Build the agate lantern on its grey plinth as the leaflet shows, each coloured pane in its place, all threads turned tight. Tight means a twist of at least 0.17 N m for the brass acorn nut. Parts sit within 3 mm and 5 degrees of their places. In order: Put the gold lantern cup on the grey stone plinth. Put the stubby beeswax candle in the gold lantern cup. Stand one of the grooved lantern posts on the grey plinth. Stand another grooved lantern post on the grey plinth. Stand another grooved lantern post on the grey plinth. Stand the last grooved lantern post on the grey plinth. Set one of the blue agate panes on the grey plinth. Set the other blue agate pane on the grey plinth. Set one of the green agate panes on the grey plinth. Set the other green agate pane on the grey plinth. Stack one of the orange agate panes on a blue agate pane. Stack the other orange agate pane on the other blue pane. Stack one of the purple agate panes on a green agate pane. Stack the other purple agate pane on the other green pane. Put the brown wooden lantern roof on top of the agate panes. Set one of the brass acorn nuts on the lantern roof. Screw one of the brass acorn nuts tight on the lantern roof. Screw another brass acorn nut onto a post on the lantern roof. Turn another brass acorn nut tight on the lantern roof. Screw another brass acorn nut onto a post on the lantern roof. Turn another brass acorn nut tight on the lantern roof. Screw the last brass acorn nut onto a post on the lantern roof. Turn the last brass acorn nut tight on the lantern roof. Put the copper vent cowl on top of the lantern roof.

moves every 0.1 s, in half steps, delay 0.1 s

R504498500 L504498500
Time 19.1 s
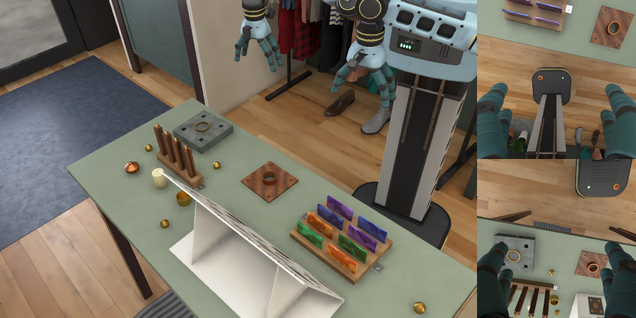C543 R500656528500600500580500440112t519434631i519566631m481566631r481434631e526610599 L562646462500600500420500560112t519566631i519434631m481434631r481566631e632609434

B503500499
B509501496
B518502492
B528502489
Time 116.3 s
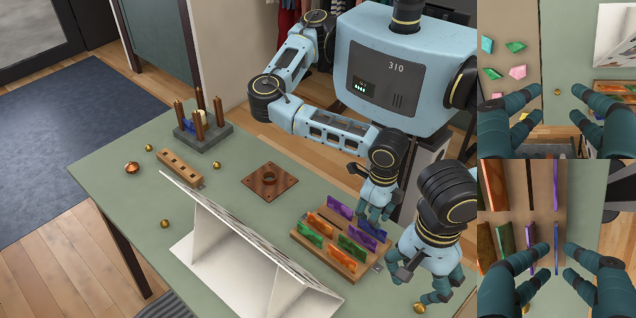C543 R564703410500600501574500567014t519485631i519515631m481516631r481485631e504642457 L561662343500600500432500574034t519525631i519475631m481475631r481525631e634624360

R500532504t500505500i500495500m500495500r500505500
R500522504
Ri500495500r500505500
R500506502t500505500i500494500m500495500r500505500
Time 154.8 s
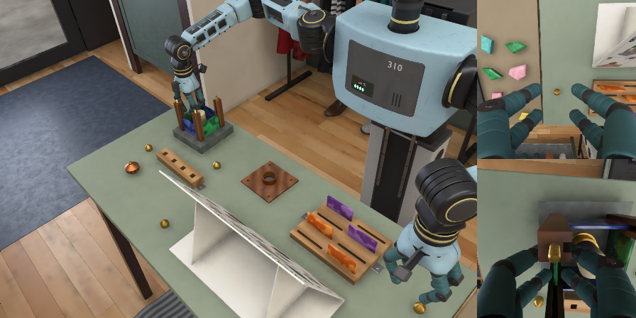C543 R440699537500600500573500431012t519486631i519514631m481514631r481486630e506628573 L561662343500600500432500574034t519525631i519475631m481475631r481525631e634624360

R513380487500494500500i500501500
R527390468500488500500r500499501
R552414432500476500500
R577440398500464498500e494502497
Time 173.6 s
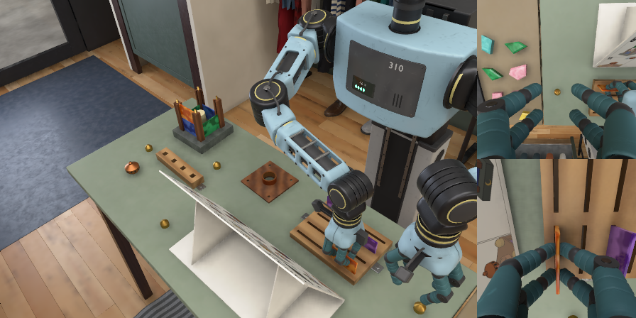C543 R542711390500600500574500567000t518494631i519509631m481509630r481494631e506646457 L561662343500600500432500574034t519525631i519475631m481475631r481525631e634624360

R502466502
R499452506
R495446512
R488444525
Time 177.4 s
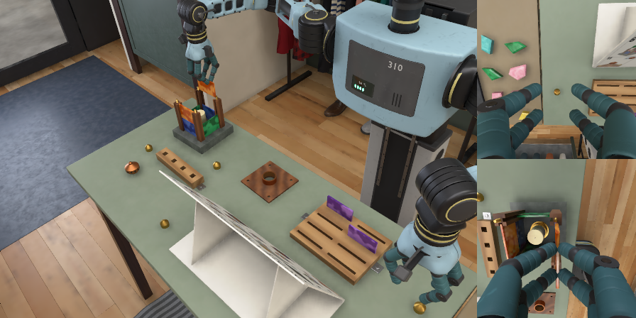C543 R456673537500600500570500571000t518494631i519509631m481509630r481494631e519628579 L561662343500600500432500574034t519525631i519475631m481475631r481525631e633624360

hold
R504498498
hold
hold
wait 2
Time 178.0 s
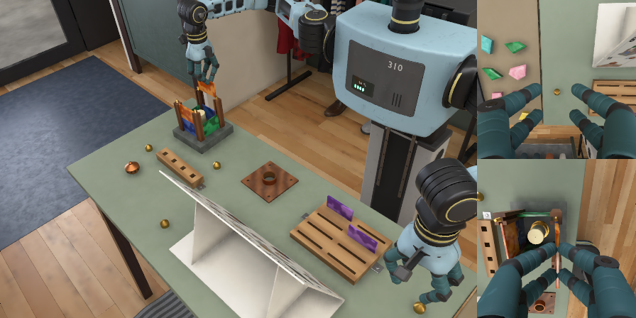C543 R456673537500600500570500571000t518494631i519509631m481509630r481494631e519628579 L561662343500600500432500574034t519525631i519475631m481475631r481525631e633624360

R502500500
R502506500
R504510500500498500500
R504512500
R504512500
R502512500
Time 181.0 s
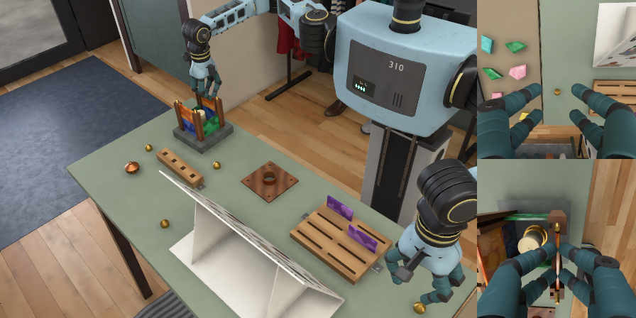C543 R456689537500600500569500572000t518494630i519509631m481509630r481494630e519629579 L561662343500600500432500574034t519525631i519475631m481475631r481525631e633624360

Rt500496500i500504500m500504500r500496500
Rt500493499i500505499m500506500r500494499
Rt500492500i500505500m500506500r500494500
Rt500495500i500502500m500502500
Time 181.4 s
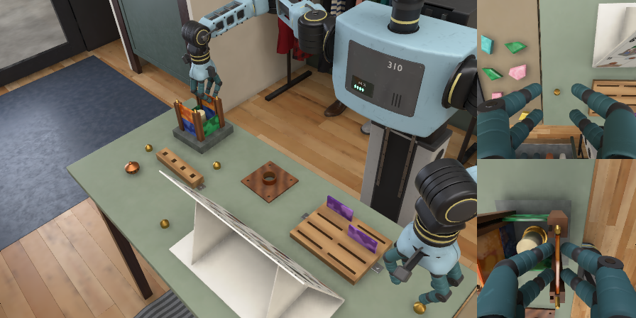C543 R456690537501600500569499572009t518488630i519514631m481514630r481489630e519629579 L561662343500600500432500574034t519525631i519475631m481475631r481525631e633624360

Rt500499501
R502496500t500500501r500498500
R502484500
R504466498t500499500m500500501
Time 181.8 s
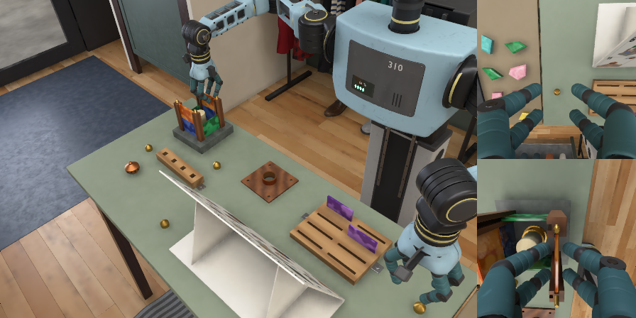C543 R456690537500600500569500572014t518485631i519515631m481515630r481485631e519629580 L561662343500600500432500574034t519525631i519475631m481475631r481525631e633624360

R507442487
R513426467
R525430426e471506491
R538444389500502500500e448508479
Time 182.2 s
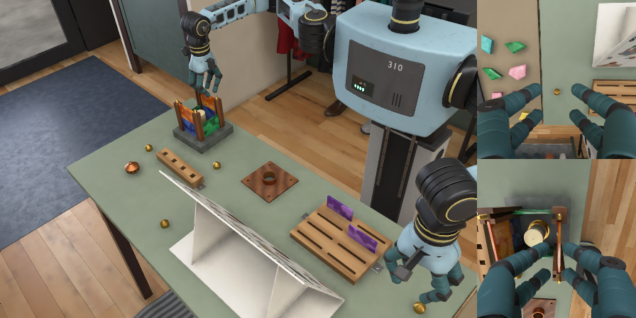C543 R457681534500600500569500572014t518484631i519515631m481515631r481485631e519628579 L561662343500600500432500574034t519525631i519475631m481475631r481525631e633624360

R553466358
R562484343
R575502340500502500500
R582512341
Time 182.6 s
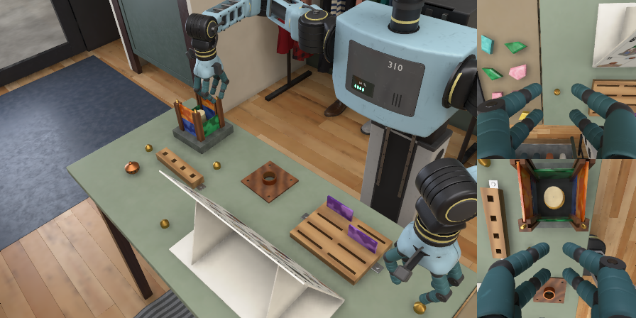C543 R465675512500600501570500571015t518484631i519515631m481515631r481485631e509629575 L561662343500600500432500574034t519525631i519475631m481475631r481525631e633624360

R590520343498504500500
R596526348
R602530352
R609534357496502498500e401516371
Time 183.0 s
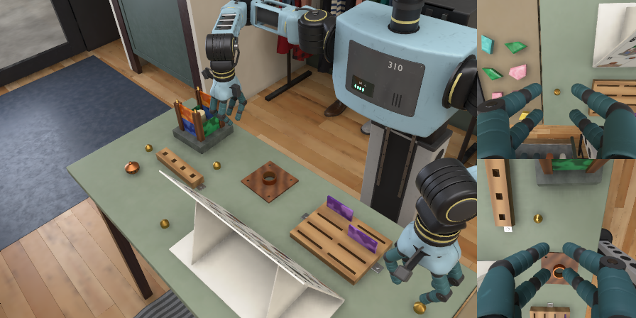C543 R478679487499600501571500570015t518484631i519515631m481515631r481485631e493629564 L561662343500600500432500574034t519525631i519475631m481475631r481525631e633624360

R617536362e411518353
R622538368498502498500e422518340
R628540375498502498500
R631542381498504500500
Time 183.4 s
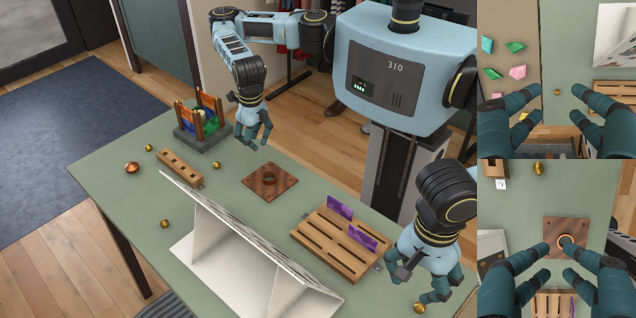C543 R496684464499600501572500569015t518484631i519515631m481515631r481485631e478632541 L561662343500600500432500574034t519525631i519475631m481475631r481525631e634624360

R637542386
R642544392
R648544399496502498500
R649546407
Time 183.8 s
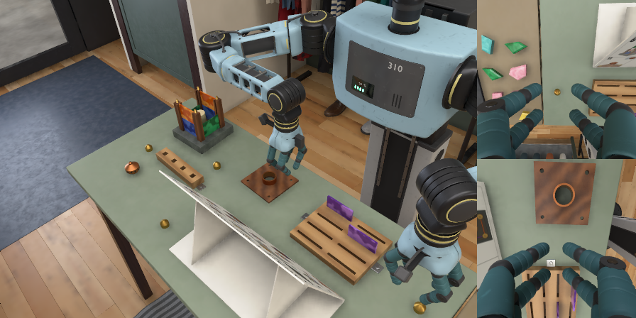C543 R520692444499600501573500568015t518484631i519515631m481515631r481485631e474638503 L561662343500600500432500574034t519525631i519475631m481475631r481525631e634624360

R646544415496502498500
R637542426e567530359
R611532446e560522395
R582524463e547514428
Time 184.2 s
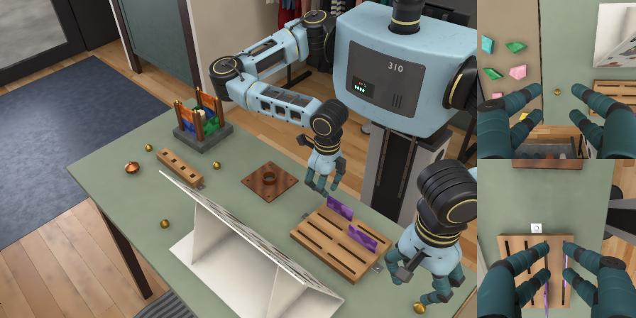C543 R542699431499600501574500568015t518484631i519515631m481515631r481485631e483643480 L561662342500600500432500574034t519525631i519475631m481475631r481525631e634624360

R548514482
R523508492498502500500
R508502499
hold
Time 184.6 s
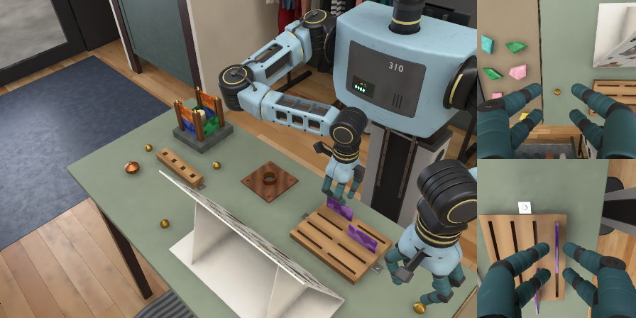C543 R547701428500600501574500567015t518484631i519515631m481515631r481485631e487644475 L561662343500600500432500574034t519525631i519475631m481475631r481525631e634624360

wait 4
R500500504
R499500506
hold
hold
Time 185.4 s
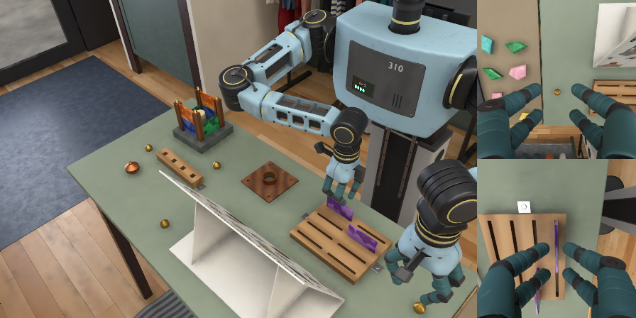C543 R548701428500600500574500567015t518484631i519515631m481515631r481485631e487645475 L561662343500600500432500574034t519525631i519475631m481475631r481525631e634624360

hold
R500510502
R500522502
R500538502
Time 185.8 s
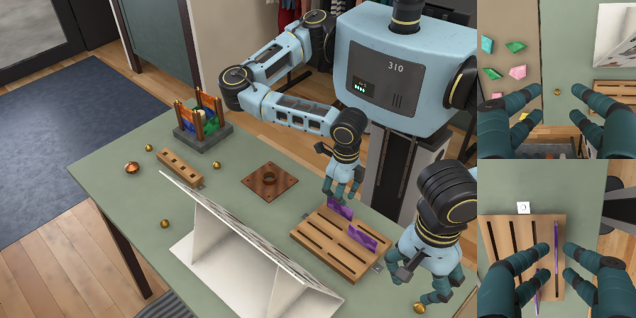C543 R547702429500600500574500567015t518484631i519515631m481515631r481485631e487645475 L561662343500600500432500574034t519525631i519475631m481475631r481525631e634624360

R500544502
R500542504
R500532504t500505500i500496501m500494500r500504501
R500522504
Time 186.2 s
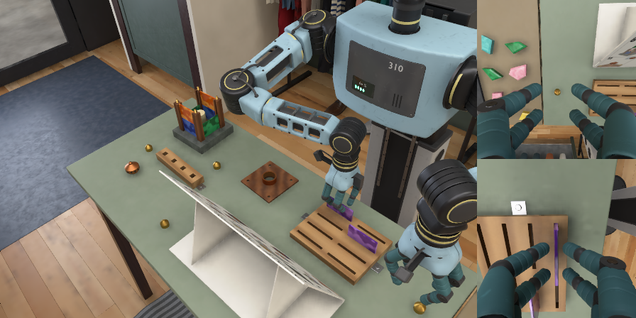C543 R547708429500600500574500567014t518484631i519515631m481515631r481485631e487648475 L561662343500600500432500574034t519525631i519475631m481475631r481525631e634624360

R500512502t500505500i500495500m500494500
R500506502t500505500i500494500m500494500r500505500
R500504502t500505500i500494500m500494500r500506500
Rt500501500i500494500m500499500r500506500
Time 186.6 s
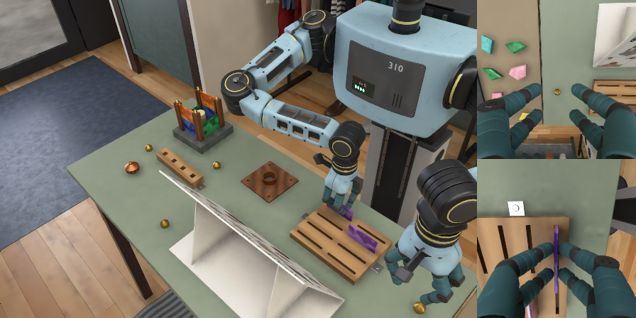C543 R547710429500600500574500567002t518491632i519509632m481509632r481490632e487649475 L561662343500600500432500574034t519525631i519475631m481475631r481525631e634624360

Rt500504499i500495498m500494498r500505498
Rt500510495i500485492m500484492r500514493
Rt500516492i500477486m500476486r500522487
Rt500517490i500475484m500474484r500525485
Rt500516491
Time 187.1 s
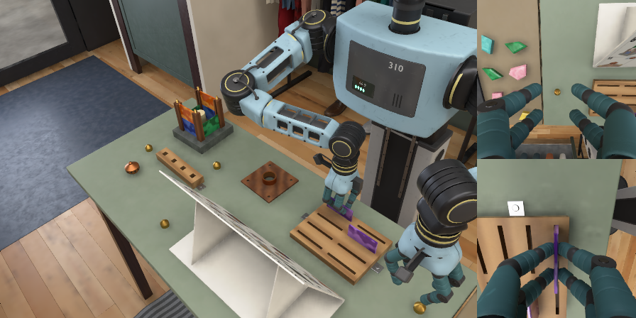C543 R547711429500600500574500567000t518492631i519507631m481507631r481492631e487649475 L561662343500600500432500574034t519525631i519475631m481475631r481525631e634624360

hold
R500492502
R500484502
R500466502
R498454504
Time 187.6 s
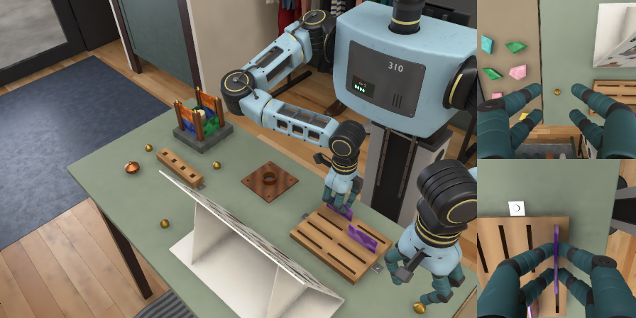C543 R547709429500600500574500567000t518492630i519507631m481507631r481492631e487649475 L561662343500600500432500574034t519525631i519475631m481475631r481525631e634624360

R489456511500504500500
R472466522500510500500
R442470541500522500500
R414466561500534500500
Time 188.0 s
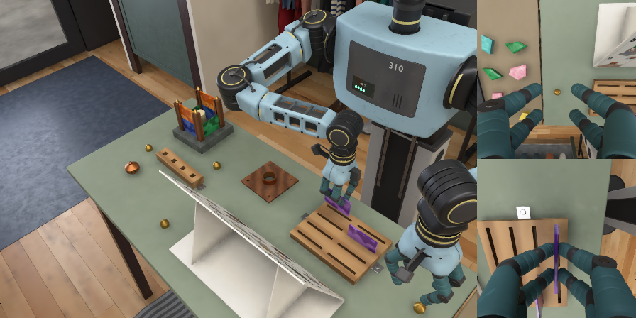C543 R545703430500600500576500565000t518492630i519507631m481507631r481492631e486646477 L561662343500600500432500574034t519525631i519475631m481475631r481525631e634624360

R388460580500544500500
R375456593500550500500
R368454605502554500500
R370452609502556500500
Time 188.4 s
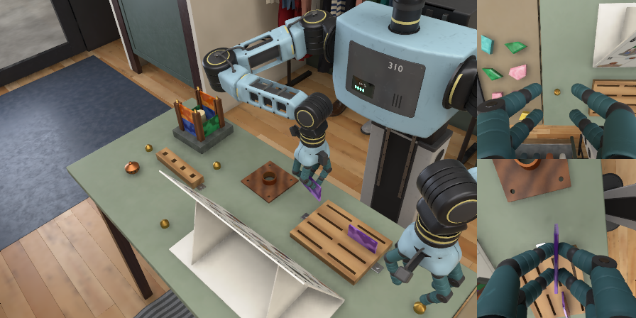C543 R527697442500600499589500545000t518492630i519507631m481507631r481492631e476642495 L561662343500600500432500574034t519525631i519475631m481475631r481525631e634624360

R371452613502558500500
R373452615502558500500
R375452619502558500500
R377452624502558502500
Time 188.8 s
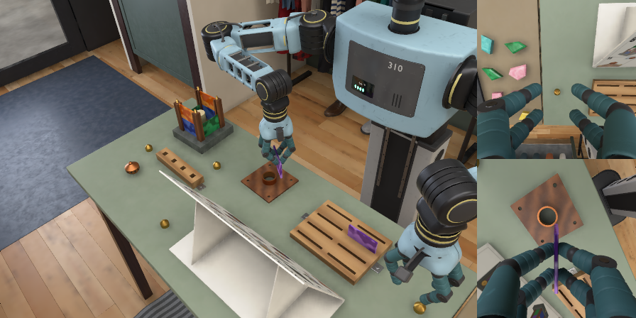C543 R506689460501600499599499515000t518492630i519507631m481507631r481492631e474637526 L561662343500600500432500574034t519525631i519475631m481475631r481525631e634624360

R380452626502558502500
R384452630504558502500
R388452633504558500500
R390452635502558500500
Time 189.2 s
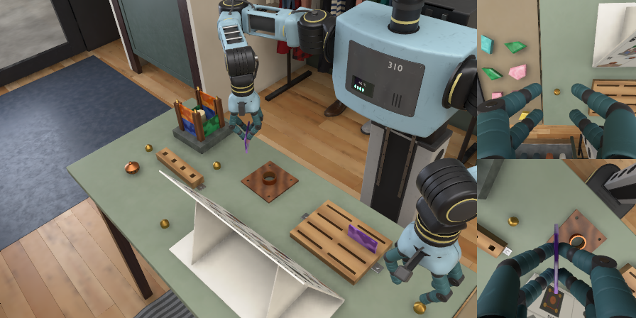C543 R487682479500600499598499483000t518492630i519507631m481507631r481492631e485631554 L561662343500600500432500574034t519525631i519475631m481475631r481525631e634624360

R393454637502558500500e587486584
R397456639502558500500e580494567
R401460640502558502500e568502550
R410464635502554502500
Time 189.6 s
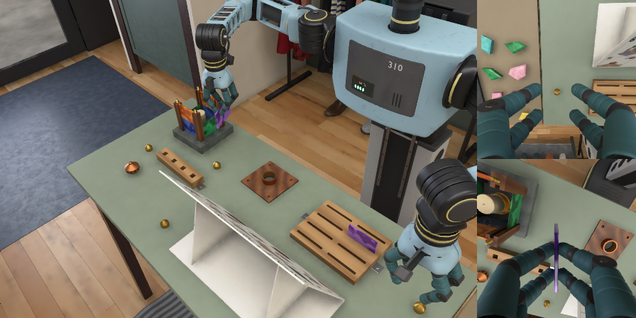C543 R469674501501600499588499453000t518493630i519507631m481507631r481492631e499629569 L561662343500600500432500574034t519525631i519475631m481475631r481525631e634624360

R425474616502546500500
R444486591502536500500
R467504559
R483518531
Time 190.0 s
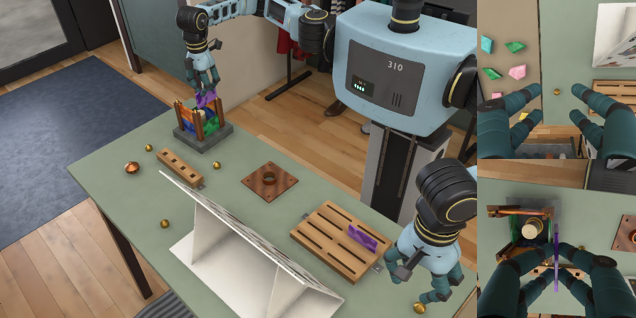C543 R457671518501600499574499433000t518493630i519507631m481507631r481492631e507629574 L561662343500600500432500574034t519525631i519475631m481475631r481525631e634624360

R495518514502504502500
Rt500515493m500474484
hold
hold
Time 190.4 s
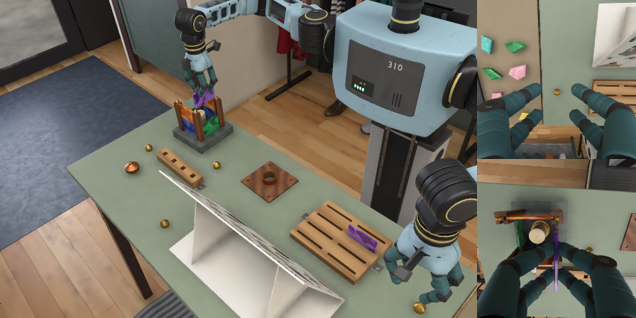C543 R456673521500600500572500430000t518492630i519507631m481507631r481492631e509628575 L561662343500600500432500574034t519525631i519475631m481475631r481525631e634624360

hold
hold
hold
R504498498
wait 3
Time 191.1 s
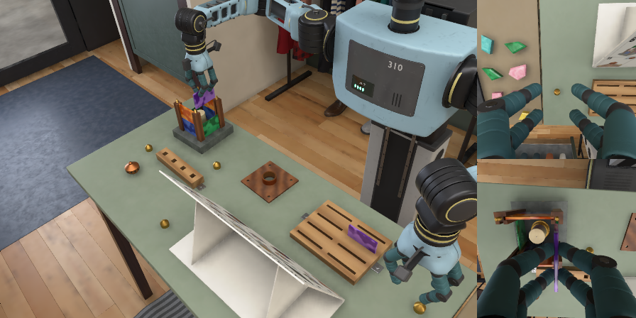C543 R456673521500600500572500430000t518492630i519507631m481507631r481492631e509628575 L561662343500600500432500574034t519525631i519475631m481475631r481525631e634624360

hold
R502502500
R502506498
R504510498
R504512498
R504512500500498500500
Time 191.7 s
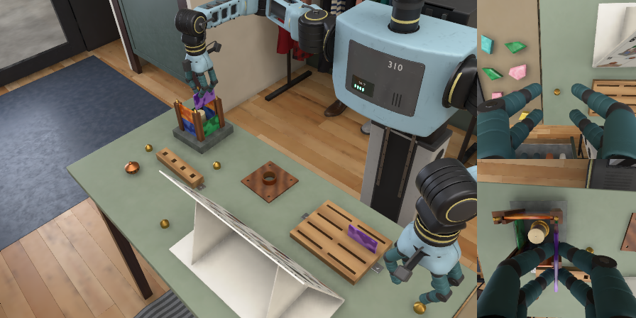C543 R456674520500600500572500430000t518492630i519507631m481507631r481492631e509628575 L561662343500600500432500574034t519525631i519475631m481475631r481525631e634624360

R502512500
R502512500
R502512500
R502510500
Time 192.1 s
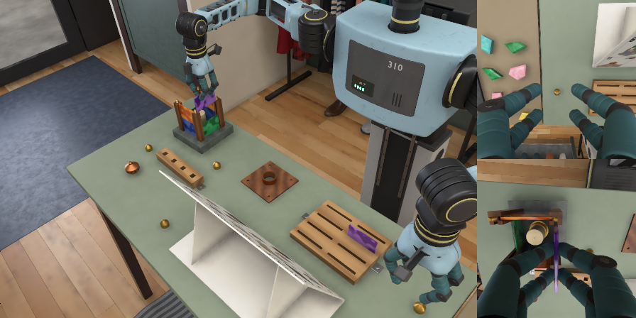C543 R456676520500600500572500431000t518492630i519507631m481507631r481492631e509628575 L561662343500600500432500574034t519525631i519475631m481475631r481525631e634624360

R502508500
hold
hold
hold
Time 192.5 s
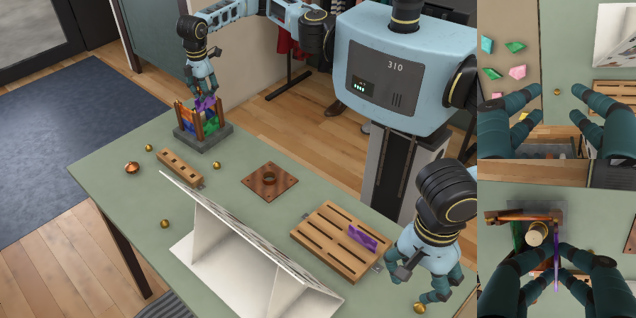C543 R456678520500600500572500431000t518492630i519507631m481507631r481492631e509628575 L561662343500600500432500574034t519525631i519475631m481475631r481525631e634624360

hold
R502508502
R504520502
R504542502
R502556500
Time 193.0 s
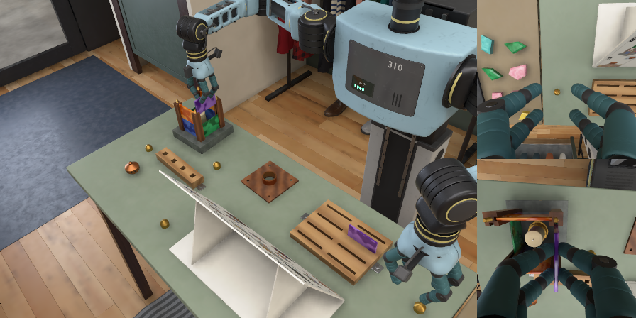C543 R456679520500600500572500431000t518492630i519507631m481507631r481492631e509628575 L561662343500600500432500574034t519525631i519475631m481475631r481525631e634624360

R502556500
R502544500
R504530500
R502516500
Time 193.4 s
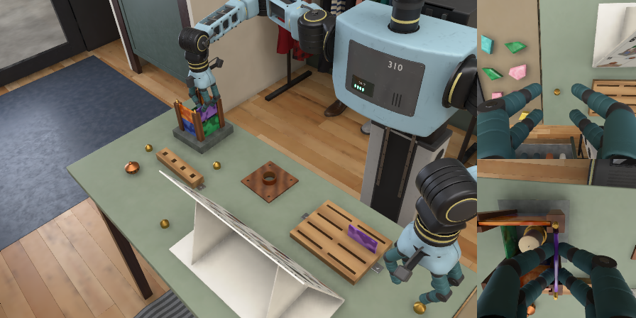C543 R456688520501600500572500431000t518492630i519507631m481507631r481492631e509628575 L561662343500600500432500574034t519525631i519475631m481475631r481525631e634624360

R502508500
hold
hold
R502504502
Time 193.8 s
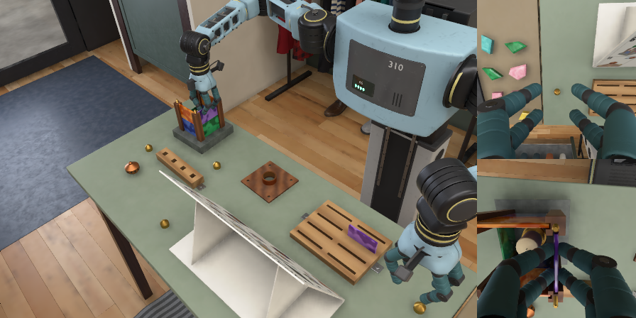C543 R456690520500600500572500431000t518492630i519507631m481507631r481492631e509628575 L561662343500600500432500574034t519525631i519475631m481475631r481525631e634624360

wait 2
R502502502t500507497i500487494m500486493r500513493
R502500502t501500500i500501500m500501500r500501500
Rt500498500i500502500m500502500r500498500
Rt500496500i500504500m500504500r500496500
Rt500494500i500505500m500506500r500495500
Rt500494500i500505500m500506500r500495500
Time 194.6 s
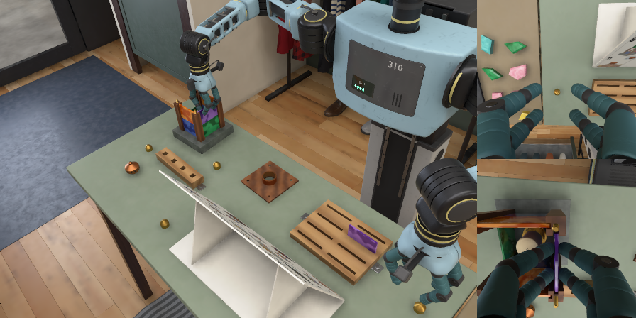C543 R456690520500600500572500431005t519489631i519511631m481510631r481489631e509628575 L561662343500600500432500574034t519525631i519475631m481475631r481525631e633624360

Rt500497500m500504500r500497500
hold
R502496500r500499500
R502482500i500501500
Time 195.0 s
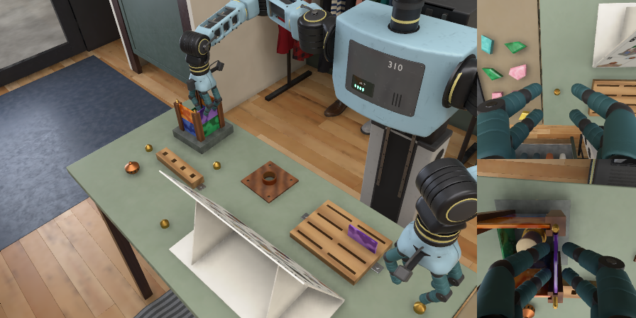C543 R456690520500600500572500431014t519485631i519515631m481515632r481485631e509628575 L561662343500600500432500574034t519525631i519475631m481475631r481525631e634624360

R504464498e502508502
R511448485500496500500
R521444466500490500500
R545454428500478500500
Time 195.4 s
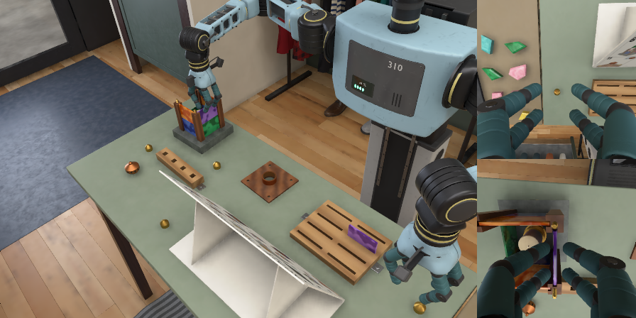C543 R457686520500600500573500431014t519485631i519515631m481515632r481485631e509628575 L561662343500600500432500574034t519525631i519475631m481475631r481525631e634624360

R566470393500466500500
R586486365500456500500
R598500352500450498500
R604508349500448498500
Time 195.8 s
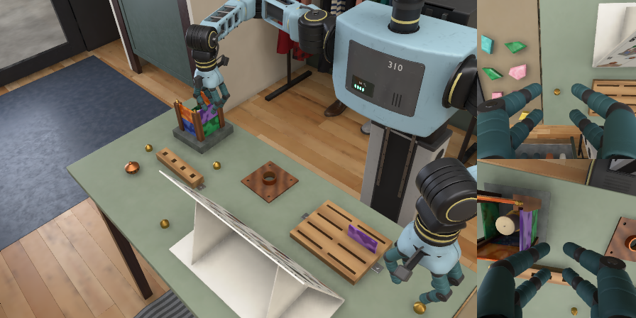C543 R465680505499600500582501443014t519485631i519516631m481515632r481485631e503629571 L561662343500600500432500574034t519525631i519475631m481475631r481525631e633624360

R610514349498448498500
R614518350498448498500e397516376 Le496500500
R618522352498448498500e401514355
R619524354498446500500e412516336
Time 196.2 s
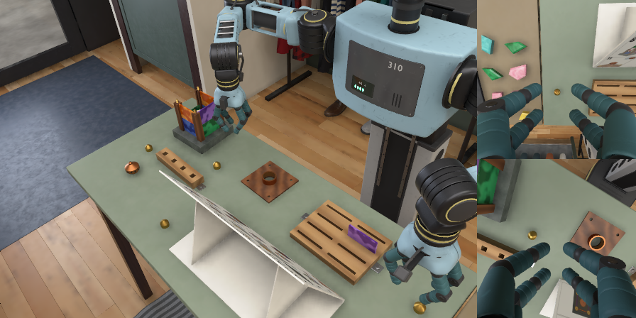C543 R484682477500600501596500472014t519485631i519516631m481515632r481485631e482631550 L561662343500600500432500574034t519525631i519475631m481475631r481525631e633624360

R621526356498446500500
R623528358496448500500
R627530361496448498500
R631532363496448498500
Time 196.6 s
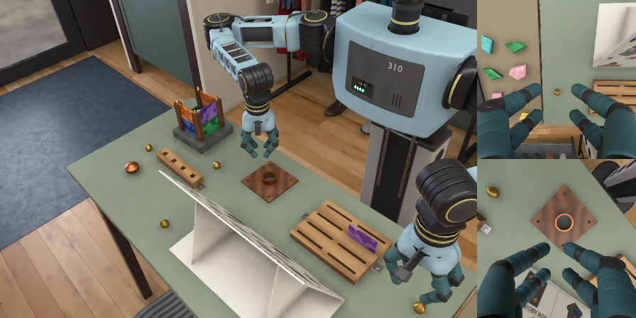C543 R502686454499600501600501501014t519485631i519516631m481515632r481485631e473635520 L561662343500600500432500574034t519525631i519475631m481475631r481525631e634625360

R632532365498448498500
R636532368498448498500
R638534372496448500500
R640534374496448500500
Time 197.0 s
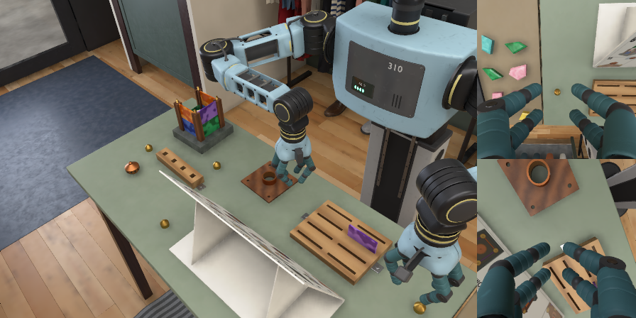C543 R523691432500600502595500530014t519485631i519516631m481515632r481485631e478639488 L561662343500600500432500574034t519525631i519475631m481475631r481525631e634625360

R639536378496448500500
R637536386496450498500
R628534397496454498500
R601526421496464498500
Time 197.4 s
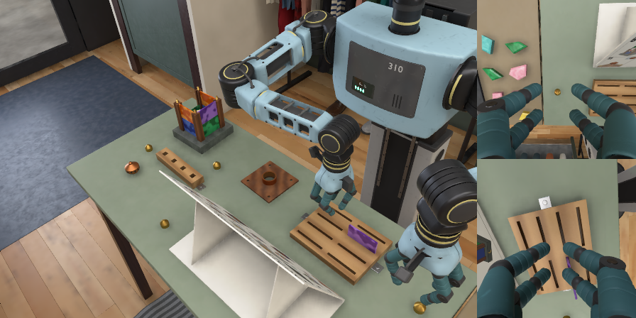C543 R545697413500600502583499555014t519485631i519516631m481515632r481485631e494641465 L561662342500600500432500574034t519525631i519475631m481475631r481525631e634625360

R573520444496474500500
R543512468496484500500
R521506486496492500500
hold
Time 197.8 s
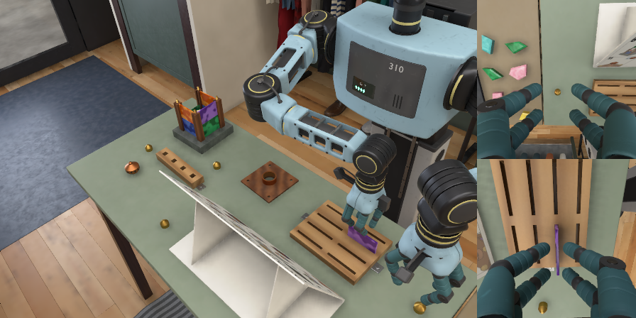C543 R556700404500600502575499566014t519485631i519516631m481515632r481485631e503642458 L561662343500600500432500574034t519525631i519475631m481475631r481525631e633625360

hold
hold
hold
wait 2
R498500504
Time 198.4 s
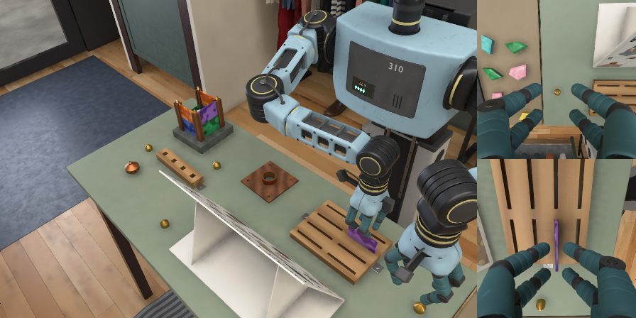C543 R557701403500600500574500567014t519485631i519516631m481515632r481485631e504642458 L561662343500600500432500574034t519525631i519475631m481475631r481525631e633625360

hold
hold
hold
R500510504
R499524506500498500500
